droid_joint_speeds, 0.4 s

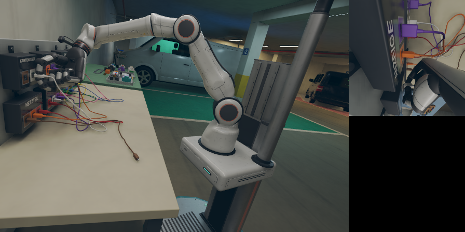R joints 38 34 74 24 91 61, 738 -228 1057, 73 68 -8, -15 4 -99, 0, tips 20 57 153, 25 81 158, 9 64 89, -15 61 80, -31 59 73. Torso joints 448. Base. Camera 647 534 1210, -50 -80 -31, -86 47 18

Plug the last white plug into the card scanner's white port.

[0.00, 0.00, 0.00, 0.00, 0.00, 0.00, 1.00, 0.000, 0.000, 0.000, 0.000, 0.000, 0.000, 0.000, 0.000, 0.000, 0.000, 0.000, 0.000, 0.000, 0.000, 0.000, 0.000, 0.000, 0.000, 0.000]
